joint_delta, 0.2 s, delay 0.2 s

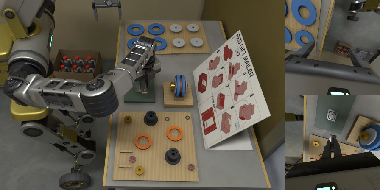R joints 111 30 -111 96 -72 79 -52, 455 -117 137, 0 0 -100, 92 38 0, 9. L joints 135 85 -128 125 -83 94 -53, 323 351 142, 0 0 -100, -100 5 0, 110. Torso joints 414. Base. Camera 364 -737 909, 8 59 -80, 99 -12 0

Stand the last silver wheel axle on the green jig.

R481334526383526501582497 L501500500500501501500500
